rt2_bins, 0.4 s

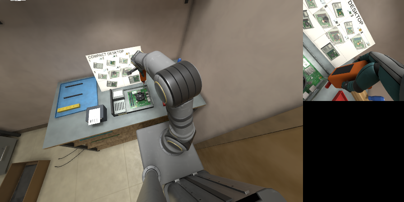R 519 58 241, -1 -20 -98, 100 -1 -1, 37, tips 14 13 104, 18 62 105, 3 63 106. Base. Camera 4 141 744, 48 -14 -86, -28 -96 0

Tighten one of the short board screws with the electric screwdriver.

0 143 120 119 129 130 79 188 128 128 128 128 128 128 128 128 128 128 128 128
